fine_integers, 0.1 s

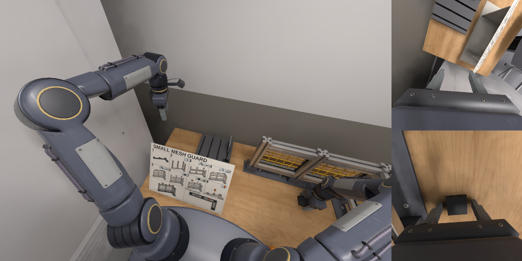R 430 -469 14, 0 0 -100, -100 0 0, 70. L 475 311 401, 0 0 -100, -95 -32 0, 60. Base. Camera 48 23 839, 63 20 -75, 31 -95 0
43044,-46943,1402,-22202,22189,31,7009,47467,31054,40121,-25512,18297,13,5975,0,0,0

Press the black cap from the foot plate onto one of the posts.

43030,-47002,1419,-22207,22191,47,3009,47496,31056,40125,-25516,18302,11,5975,0,15,0
